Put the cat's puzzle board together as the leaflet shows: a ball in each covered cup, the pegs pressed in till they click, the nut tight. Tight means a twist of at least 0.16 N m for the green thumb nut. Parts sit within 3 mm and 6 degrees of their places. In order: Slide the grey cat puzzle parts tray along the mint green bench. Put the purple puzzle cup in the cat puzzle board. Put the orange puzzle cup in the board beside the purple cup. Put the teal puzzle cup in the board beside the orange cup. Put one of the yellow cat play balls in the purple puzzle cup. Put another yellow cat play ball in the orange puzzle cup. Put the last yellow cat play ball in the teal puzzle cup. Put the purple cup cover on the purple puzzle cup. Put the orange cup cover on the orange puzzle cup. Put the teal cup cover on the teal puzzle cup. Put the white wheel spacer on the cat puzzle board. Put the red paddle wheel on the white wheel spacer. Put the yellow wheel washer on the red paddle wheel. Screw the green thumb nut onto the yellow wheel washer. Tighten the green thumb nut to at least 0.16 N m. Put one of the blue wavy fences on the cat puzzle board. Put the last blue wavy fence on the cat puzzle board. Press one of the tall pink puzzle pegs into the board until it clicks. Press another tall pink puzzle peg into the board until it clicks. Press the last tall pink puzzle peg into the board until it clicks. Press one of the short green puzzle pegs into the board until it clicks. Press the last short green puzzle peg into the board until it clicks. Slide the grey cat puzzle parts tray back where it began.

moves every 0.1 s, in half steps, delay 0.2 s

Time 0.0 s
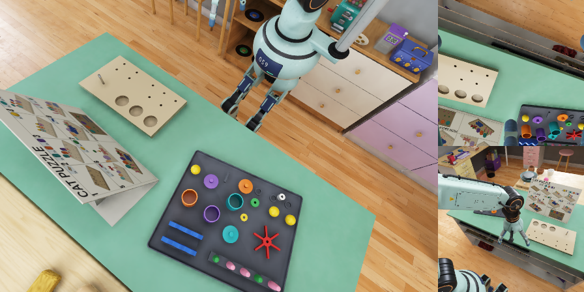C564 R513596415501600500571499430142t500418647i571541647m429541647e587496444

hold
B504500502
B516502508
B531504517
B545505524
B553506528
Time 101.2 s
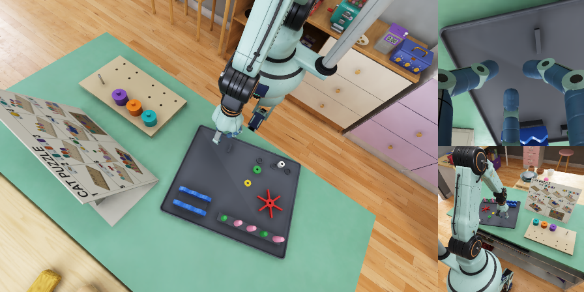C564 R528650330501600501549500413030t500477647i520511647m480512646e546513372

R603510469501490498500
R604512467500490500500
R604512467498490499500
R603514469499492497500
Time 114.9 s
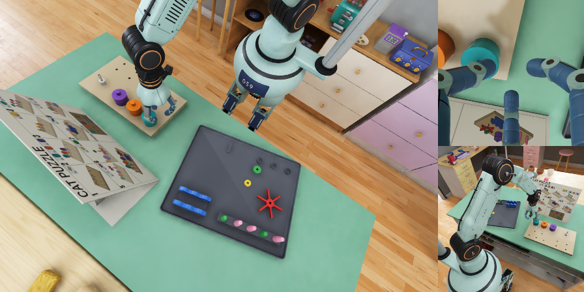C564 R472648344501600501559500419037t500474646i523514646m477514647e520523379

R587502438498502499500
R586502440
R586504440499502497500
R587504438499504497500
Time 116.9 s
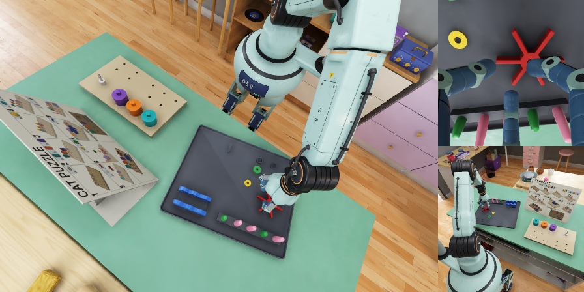C564 R566658280501600500553500415037t500474646i523514646m477514647e564534344

R505516496
hold
hold
hold
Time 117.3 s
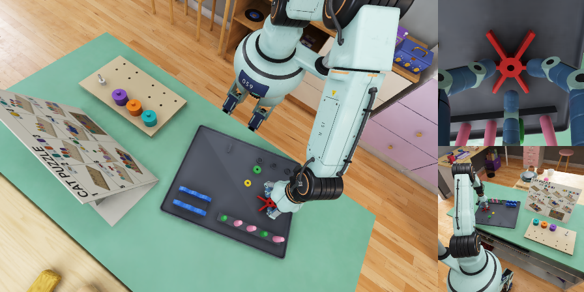C564 R570663277501600500553499415037t500474646i523514646m477514647e566540340

R500514500502500501500
R500526500m501499499
R500528500t500504499i495497499m506496498
R500524500t500502500i498498500m502499500
R500516500t500504499i495497498m505497498
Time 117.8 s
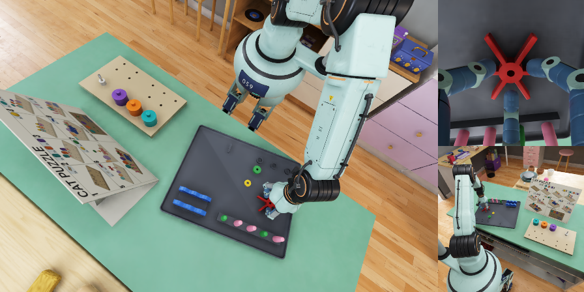C564 R570667277500600501553500415037t500474646i523514646m478513646e566542339

Rt500499501i501500501m499500501
Rt500500501i500500501m498501501
Rt500503501i498499501m502499501
Rt500505500i496498500
Rt500506500i495497500m504497500
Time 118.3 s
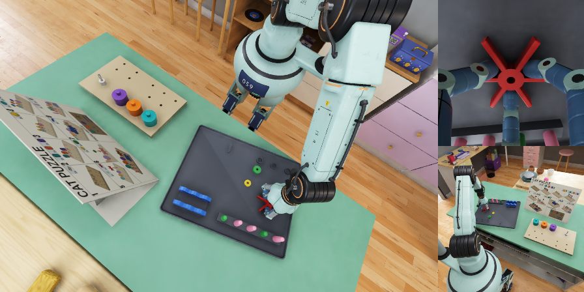C564 R570669277500600501553500415031t500476647i521512646m481511646e566544338

Rt500506500i495498500m504497500
Rt500503499i497498499m503498499
Rt500507496i491494495m510494495
Rt500512494i485491491m516491491
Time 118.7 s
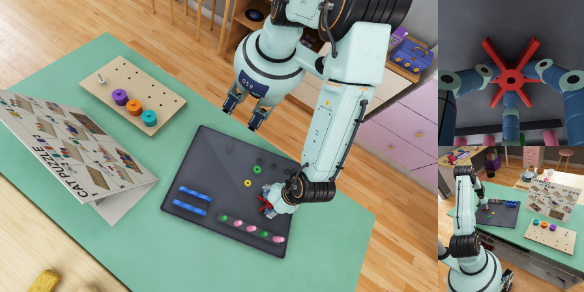C564 R570669277500600500553500415025t500480648i518510647m482510647e566544338

Rt500513493i483490490m517490490
Ri484491491m516491491
hold
hold
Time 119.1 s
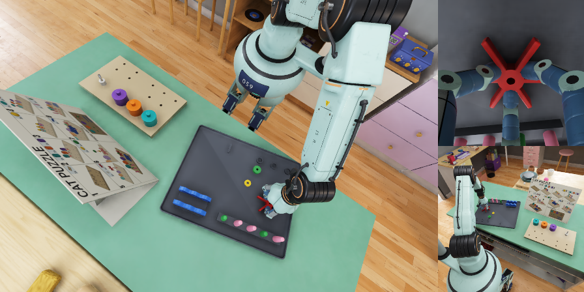C564 R570669277500600501553500415022t500481646i517509646m484509646e566544338

R498484503
R491466506
R470456522
R448454539
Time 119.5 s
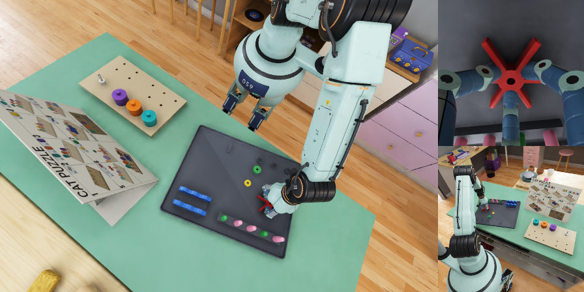C564 R570668277500600501553500415021t500482646i517510646m484509646e566543338

R430456549502502501500
R419464556
R414472560
R413476562500502500500
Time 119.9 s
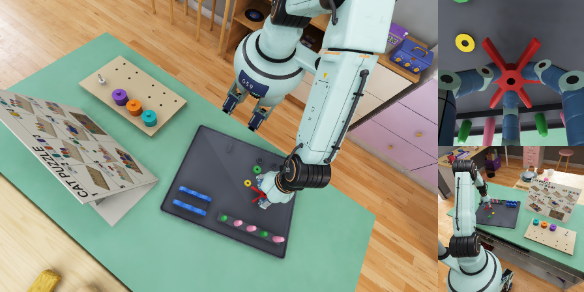C564 R562660282501600500553500415021t500482646i516510646m484509646e561533345

R416480561
R416484561502502501500
R413486562
R411488561502502501500
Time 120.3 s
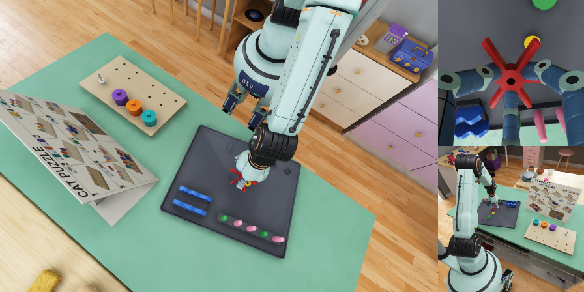C564 R541653297501600500551499414021t500482646i516510646m484509646e552525355

R413488562
R413490562502502501500
R414490560t500512495i485490491m516492491
R413492562502502501500
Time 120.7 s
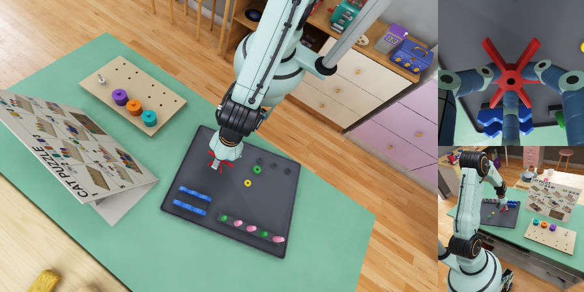C564 R521650310501600500550500414021t500482646i516510646m484509646e544521363

R412492564
R412492564501504503500
R411494561
R411496561502502501500
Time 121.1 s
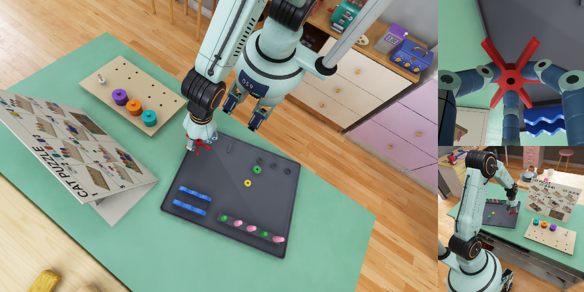C564 R502648324501600500549500413021t500481646i517509646m484509646e535519370

R413496562502502501500
R413496562
R413496562502502501500
R413498562
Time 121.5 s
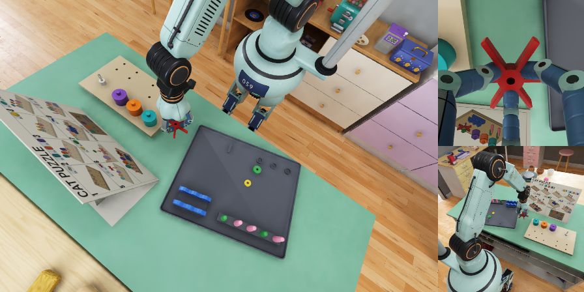C564 R482647337501600500547500412021t500481646i517509646m484509646e527520376

R411498561501504503500
R413498562
R413498562
R412500564500502500500
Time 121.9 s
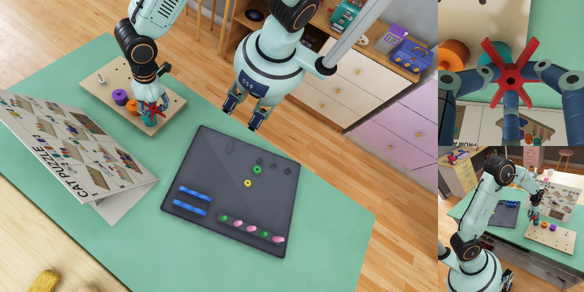C564 R465647349501600501546500411021t500481646i517509646m484509646e518523382

R413502562
R411502561502502501500
R413502562
R413502562i484492491m515493492
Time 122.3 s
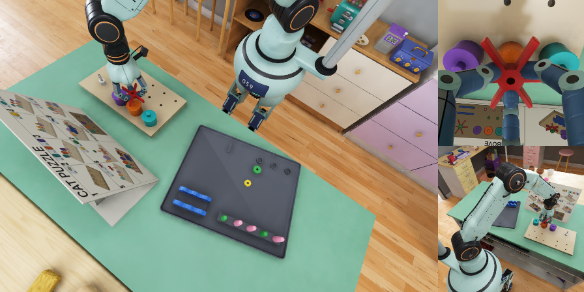C564 R444647364501600500544500410021t500481646i517509646m484509646e508530388

R413504562499502502500
R413506562
R422510555502502501500
R431512547
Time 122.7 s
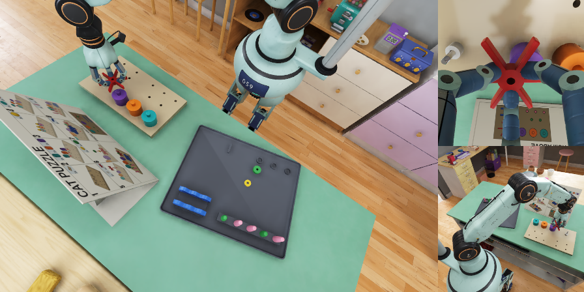C564 R427647375501600501544500410021t500481646i517509646m484509646e497540394

R455516531
R478518517
R492510505
R497504501
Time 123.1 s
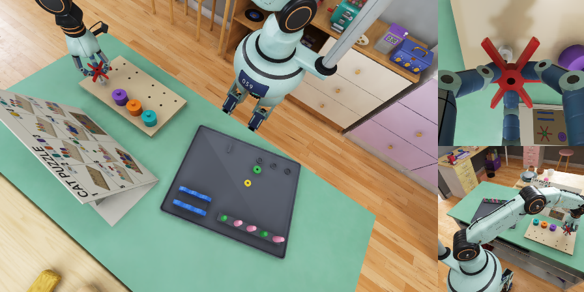C564 R410650387501600501543500410021t500481646i517509646m484509646e489553400

hold
R501500498499500502500
hold
hold
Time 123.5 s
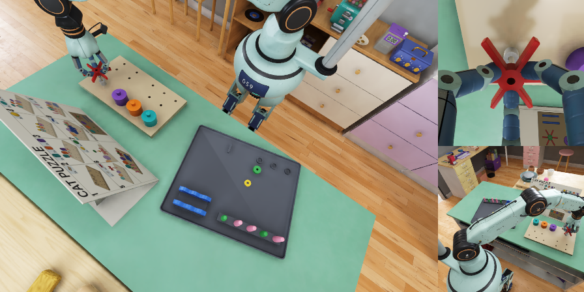C564 R409652388501600501543501410021t500481646i517509646m484509646e488555400

R500502500
R500504500501504498500
R498508499
R498510499501502498500
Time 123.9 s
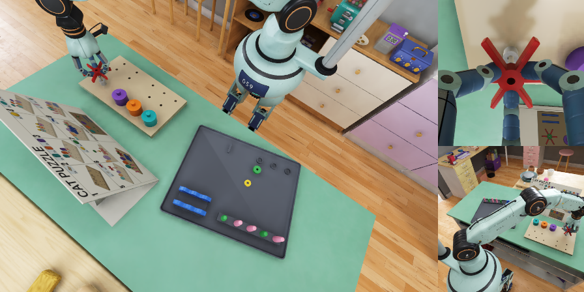C564 R409651388500600500543501410021t500481646i517509646m484509646e488554400

R500510500
R500510500
R500510500
R500510500
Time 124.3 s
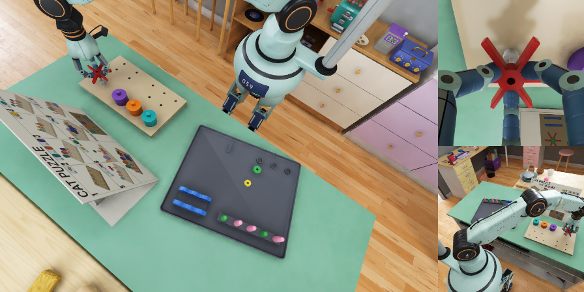C564 R409654388501600501541501409021t500481646i517509646m484509646e487556400

R500510500
R500510500
R500510500
R500510500
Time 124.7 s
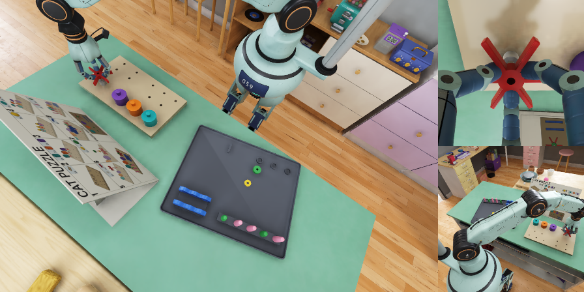C564 R409656388501600501541501409021t500481646i517509646m484509646e487558400

R500510500
R500510500
R500510500
R500510500
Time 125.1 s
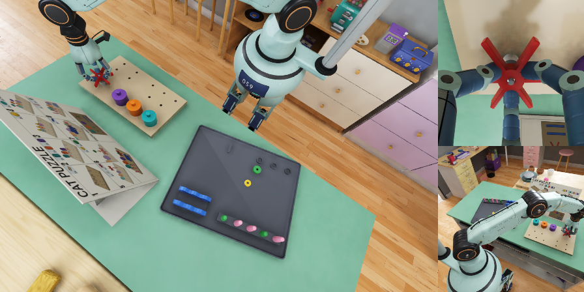C564 R409658388501600501541501409021t500481646i517509646m484509646e486559400

R500510500
R500510500m514492492
R500510500
hold
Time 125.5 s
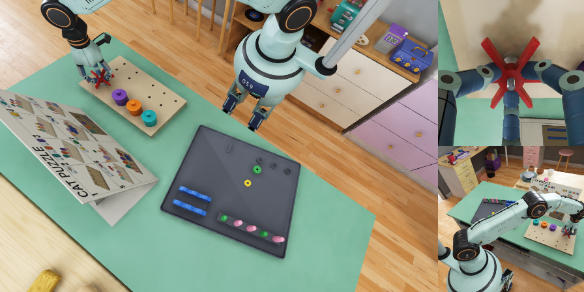C564 R409660388501600501541501409021t500481646i517509646m484509646e486560400

hold
Rt500509496i488493494m511494495
Rt500503499i496498499m504498499
Rt500499500i501500500m499501500
Rt500497500i503502500m497502500
Rt500495500i504502500m496502500
Rt500492500i506504500m494504500
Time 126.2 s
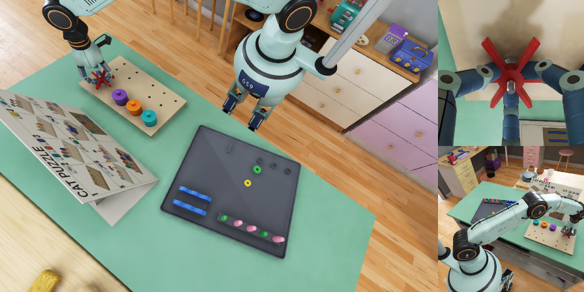C564 R409661388501600501541501409023t500481647i518510646m483510646e486561400

Rt500493500m494503500
Rt500497500i503502500m496502500
hold
hold
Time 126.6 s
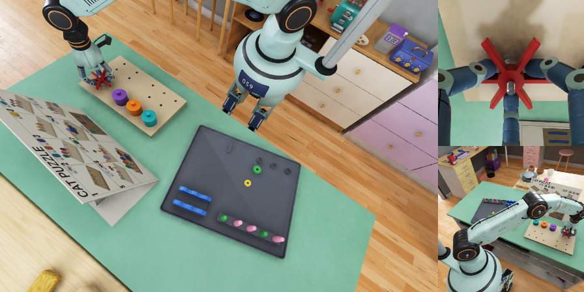C564 R409662388501600501541501409037t500473647i523513646m478513646e486561400

R500488500
R500472500
R501458498
R507450497t500503500i497498500m503498500
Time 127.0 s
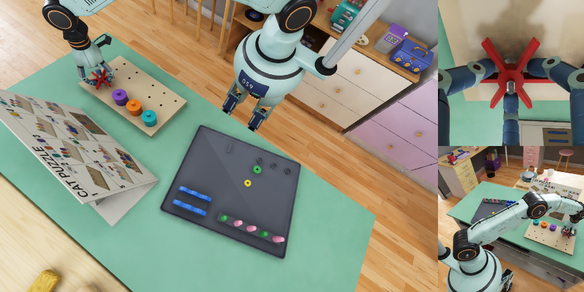C564 R409661388501600501541501409039t500473646i524514646m476514646e486560400

R527458483t500503499i496498499m504498499
R549476466498498499500t500503500i497498500m503499500
R569486453498494499500t500504499i495497499m504498499
R583490445500492500500t500499501i501500501m499501501
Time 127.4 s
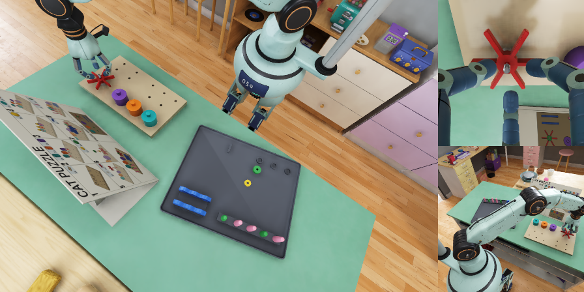C564 R411651386501600501541501409035t500475646i522513646m478513646e489552399

R590494440500490500500t500504499i494497498m505497498
R589496439501490498500t500499501i502501501m499500501
R589496439501490498500
R589496439499490497500i503502501
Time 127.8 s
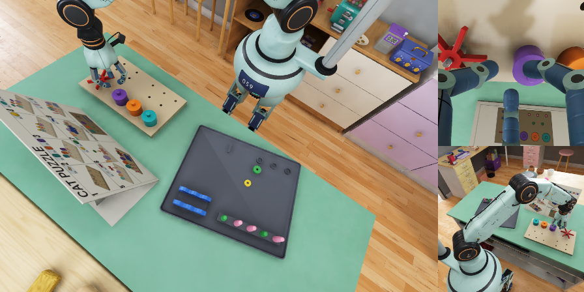C564 R428649375500600501546500411030t500477646i519511646m480512646e499538393

R590498440498488499500t500499500
R589500439498488499500
R589500439499488497500
R589500439499488497500
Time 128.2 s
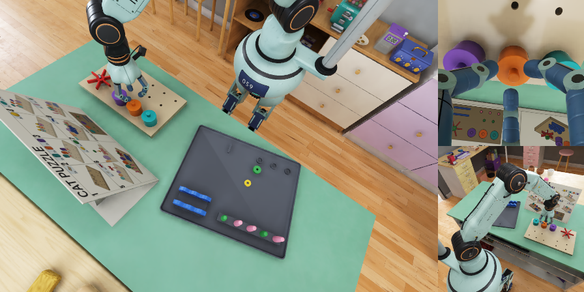C564 R448648362500600501553500415031t500476647i521512646m480512646e510528386

R590502440500486500500
R590502440500486500500
R589502439498486499500
R589504439499486497500
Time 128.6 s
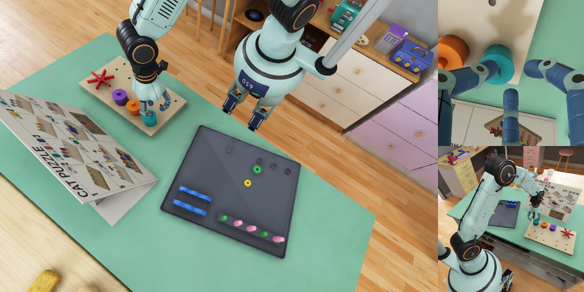C564 R465648350501600501560500420032t500476647i521512646m480512647e520523380

R588506441499488497500
R590506440498488499500
R590506440498486499500
R589506439498486499500
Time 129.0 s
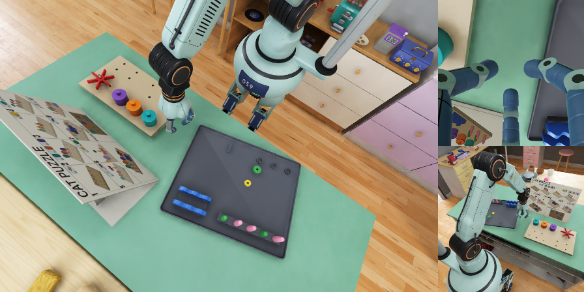C564 R488649336501600501569500427032t500476647i521512646m480512647e529520375

R589508439498488499500
R589510439499488497500
R590510440499488497500
R590512440498488499500
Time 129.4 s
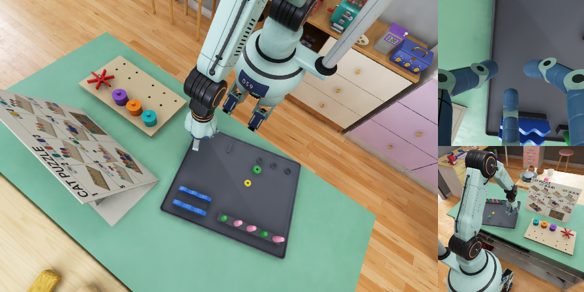C564 R507651323500600500576500435032t500476647i521512646m480512647e537519368

R589514439498488499500
R589518439498490499500
R588520441498490499500
R586526443498492499500
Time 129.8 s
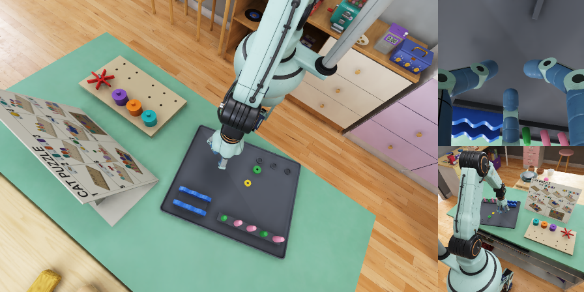C564 R525653312501600500581500441032t500476647i521512646m480512647e546522361

R577532446498492499500
R564538457501494498500
R540538473
R519532488498498499500
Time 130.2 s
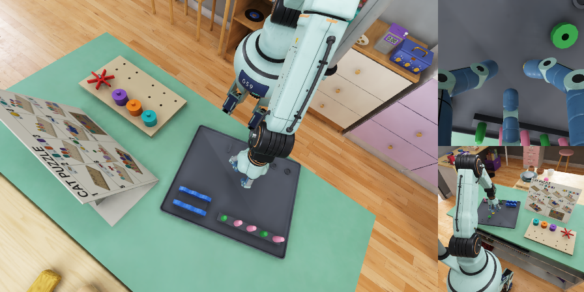C564 R544658299500600500585500447032t500476647i521512646m480512647e554527352

R505518496
R500506500
hold
hold
